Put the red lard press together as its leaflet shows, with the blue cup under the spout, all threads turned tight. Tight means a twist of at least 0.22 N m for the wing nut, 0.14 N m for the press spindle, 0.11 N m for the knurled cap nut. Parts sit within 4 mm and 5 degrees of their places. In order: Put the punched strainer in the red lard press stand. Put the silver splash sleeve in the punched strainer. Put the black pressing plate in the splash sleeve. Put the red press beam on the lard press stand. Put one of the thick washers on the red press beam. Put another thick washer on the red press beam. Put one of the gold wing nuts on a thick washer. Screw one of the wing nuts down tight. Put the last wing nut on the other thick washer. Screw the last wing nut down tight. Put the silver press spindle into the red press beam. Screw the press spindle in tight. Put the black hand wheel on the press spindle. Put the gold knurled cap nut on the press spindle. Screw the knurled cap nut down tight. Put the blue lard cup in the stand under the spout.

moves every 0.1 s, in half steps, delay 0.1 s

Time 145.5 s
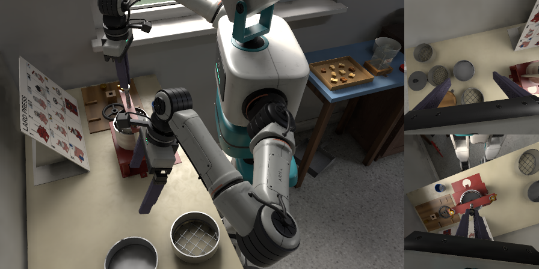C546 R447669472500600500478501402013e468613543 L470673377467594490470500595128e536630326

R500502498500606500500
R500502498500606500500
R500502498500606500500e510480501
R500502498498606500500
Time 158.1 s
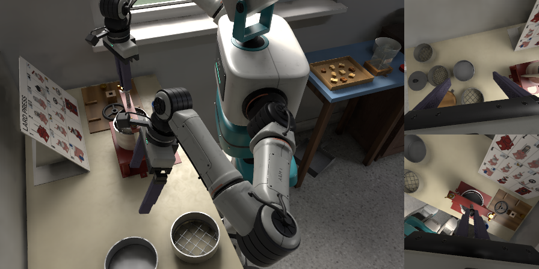C546 R447672472500600500444500583013e473602543 L470673377467594490470500595128e536630326

R500500500500612500500
R500500500500610500500
R500500500500610500500e519468487
R500500500500610500500
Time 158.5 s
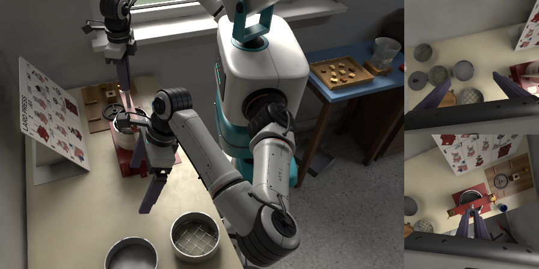C546 R447672472500600500524500597013e477596541 L470673377467594490470500595128e536630326

R500500500500610500500
R500500500500610500500
R500500500500610500500
R500500500500602500500e522468475
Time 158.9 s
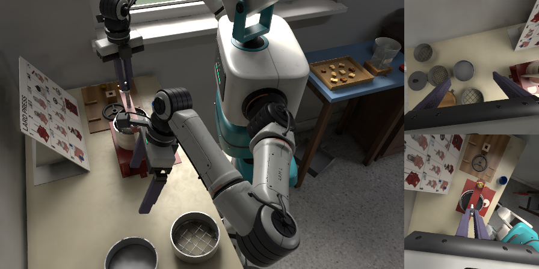C546 R447672472499600500588501548013e481590538 L470673377467594490470500595128e536630326

R500500500500566500500
hold
hold
hold
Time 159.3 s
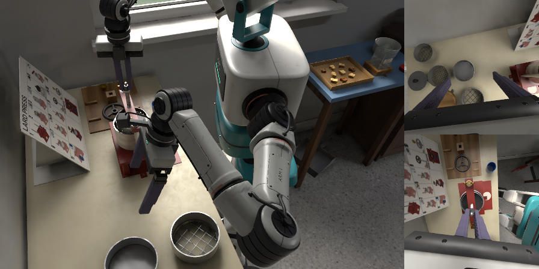C546 R447672472499600500599501511015e484585535 L470673377467594490470500595128e536630326

R500500500500502500511
hold
hold
hold
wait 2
